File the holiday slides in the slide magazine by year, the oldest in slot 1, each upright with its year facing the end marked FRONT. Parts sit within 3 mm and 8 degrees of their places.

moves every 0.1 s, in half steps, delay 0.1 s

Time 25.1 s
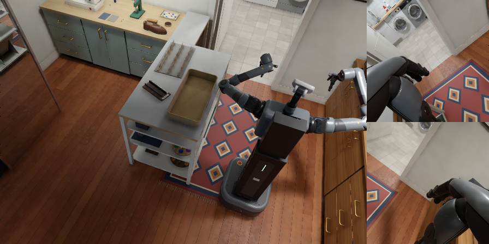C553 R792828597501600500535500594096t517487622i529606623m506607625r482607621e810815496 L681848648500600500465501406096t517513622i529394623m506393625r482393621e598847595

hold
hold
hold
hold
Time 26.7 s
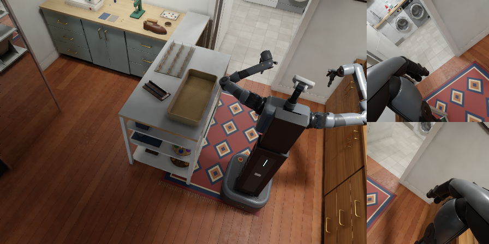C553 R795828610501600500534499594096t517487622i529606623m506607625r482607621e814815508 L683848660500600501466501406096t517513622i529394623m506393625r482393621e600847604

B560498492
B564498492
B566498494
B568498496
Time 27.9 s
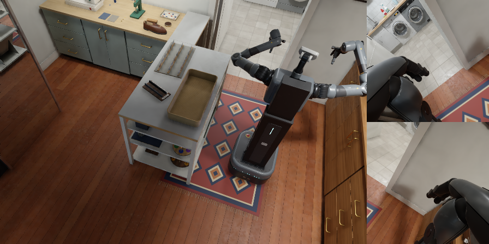C553 R825829677500600500536500593096t517487622i529606623m506607625r482607621e840815574 L714848730500600500463500407096t517513622i529394623m506393625r482393621e630847676

hold
B502499504
B502499508
B505499515
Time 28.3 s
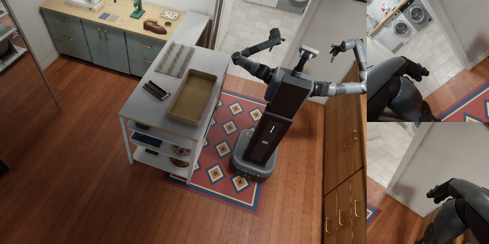C553 R824828681501600500535499594096t517487622i529606623m506607625r482607621e842815580 L713848732500600501464501407096t517513622i529394623m506393625r482393621e631847680

B507499523
L499506506 B508499531
R497502502 B510499538
L496500498 B512499545
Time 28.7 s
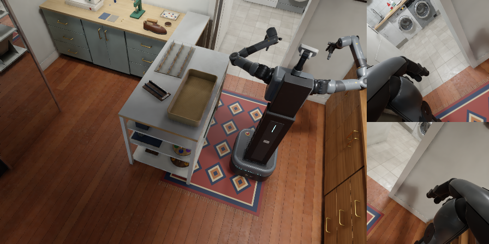C553 R819828692500600500529500596096t517487622i529606623m506607625r482607621e843815590 L704848735500600501471501404096t517513622i529394623m506393625r482393621e626847678

B514499552
B516500559
R499504503 L498504501 B518500566
B519500572
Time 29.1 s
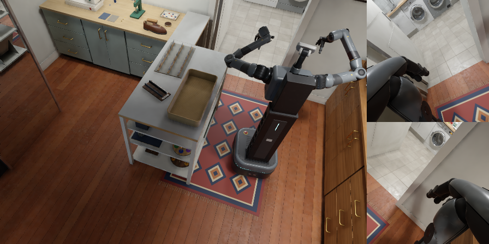C553 R803828712500600501515499599096t517487622i529606623m506607625r482607621e842815613 L683848738500600501485501401096t517513622i529394623m506393625r482393621e615847671

B520501577
R497500499 B521501582
L498502501 B522501585
R498502500 B523501587
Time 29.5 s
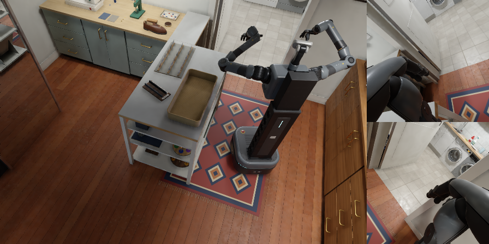C553 R776828736500600501494499600096t517487622i529606623m506607625r482607621e835816647 L653848737500600501506501400096t517513622i529394623m506393625r482393621e601847658

B524502591
L498502498 B525502594
B525502595
B525502594
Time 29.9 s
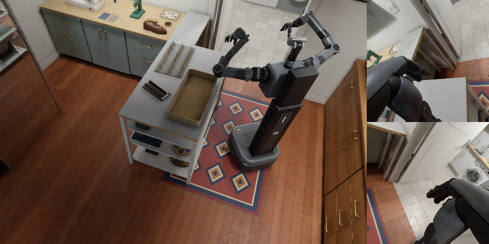C553 R738828757500600501470500595096t517487622i529606623m506607625r482607621e818816685 L619848728500600501530501405096t517513622i529394623m506393625r482393621e588847638

B526503595
B526503594
R498502500 B525503592
B524503588
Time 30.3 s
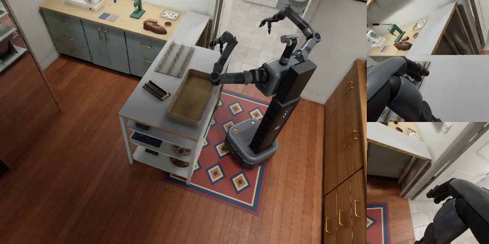C553 R694828769500600501446500584096t517487622i529606623m506607625r482607621e790816719 L587848710500600500554501416096t517513622i529394623m506393625r482393621e580847615

B523503585
B523503581
B522503577
B521502572
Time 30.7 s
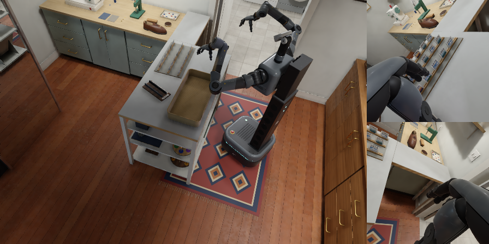C553 R651828768500600501427500568096t517487622i529606623m506607625r482607621e756816744 L562848685500600501573501431096t517513622i529394623m506393625r482393621e579847591

R503502500 L500502500 B519502566
B518502560
L503500500 B516502556
B514502549
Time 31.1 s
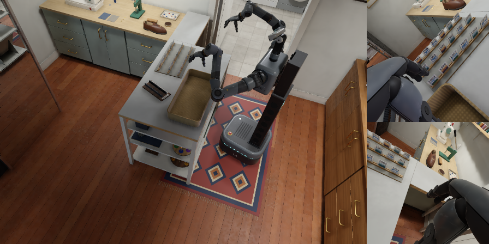C553 R618828761500600501415500553096t517487622i529606623m506607625r482607621e724816758 L546848662499600500585501447096t517513622i529394623m506393625r482393621e581847572

L501502501 B513502542
B511502536
B509501530
R504502502 B507501523
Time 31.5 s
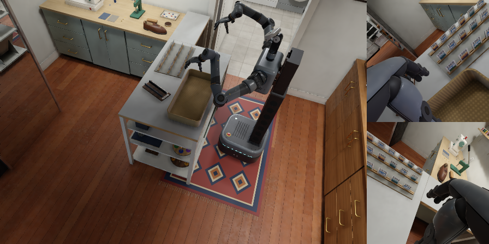C553 R597828753500600501409500542096t517487622i529606623m506607625r482607621e701816763 L539848645499600500591501458096t517513622i529394623m506393625r482393621e585847560

L501500502 B505501517
R504502502 B503501511
L502502503
hold
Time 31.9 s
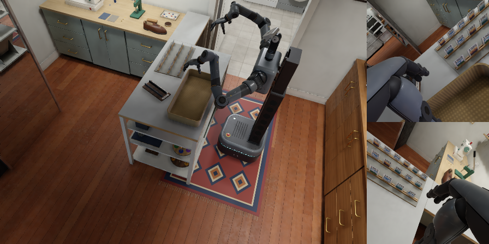C553 R591828750500600501407500538096t517487622i529606623m506607625r482607621e693815765 L537848640499600500593501462096t517513622i529394623m506393625r482393621e587847556

hold
hold
L499502498
hold
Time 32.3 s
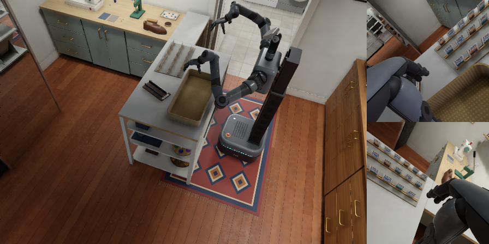C553 R591828750500600501407499538096t517487622i529606623m506607625r482607621e693815765 L537848640499600500593501462096t517513622i529394623m506393625r482393621e587847556

hold
B500500500
Rm500498500
Rm500481499r501490501
Rm500456486r504458495
Ri500499500m500444464r505437468
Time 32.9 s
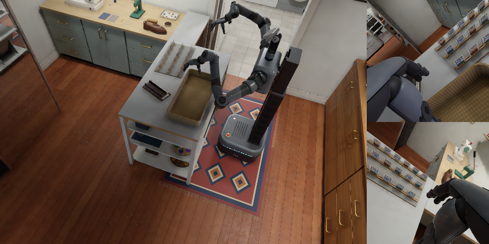C553 R591828750500600501407499538096t517487622i529606623m506602625r482605621e693815765 L537848640499600500593501462096t517513622i529394623m506393625r482393621e587847556

Rm500457457r504447448
Rm500480468r501475453
hold
Rm500498494
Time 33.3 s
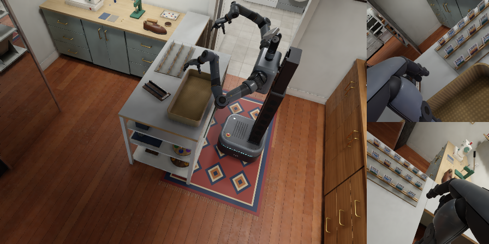C553 R591828750500600501407499538071t517487622i529605624m506545583r487540575e693815765 L537848640499600500593501462096t517513622i529394623m506393625r482393621e587847556

Rm500500495r500500497
B500500501
B500500505
B501500512
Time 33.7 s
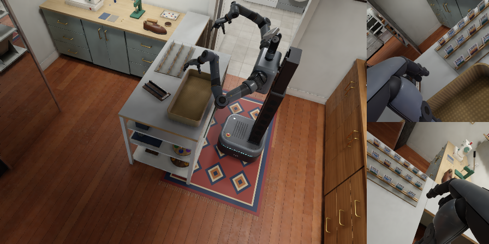C553 R591828750500600501407499538071t517487622i529605624m506544575r487540567e693815765 L537848640499600500593501462096t517513622i529394623m506393625r482393621e587847556

B502500519
B502500524
B502500528
R499502498 L501502497 B503500534
